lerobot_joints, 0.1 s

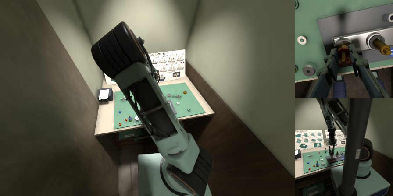R joints -48 41 -49 115 44 45 141, 461 67 99, 0 0 -100, 18 -98 0, 23. Torso joints 399. Base. Camera -3 129 712, 66 -5 -75, -7 -100 0
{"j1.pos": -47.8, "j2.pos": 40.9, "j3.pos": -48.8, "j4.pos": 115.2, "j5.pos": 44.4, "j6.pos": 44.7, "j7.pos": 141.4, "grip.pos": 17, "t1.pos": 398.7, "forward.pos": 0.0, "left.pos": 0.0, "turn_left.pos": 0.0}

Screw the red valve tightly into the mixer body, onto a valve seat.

{"j1.pos": -48.7, "j2.pos": 41.4, "j3.pos": -49.8, "j4.pos": 115.3, "j5.pos": 45.8, "j6.pos": 44.6, "j7.pos": 146.0, "grip.pos": 24, "t1.pos": 398.7, "forward.pos": 0.0, "left.pos": 0.0, "turn_left.pos": 0.0}
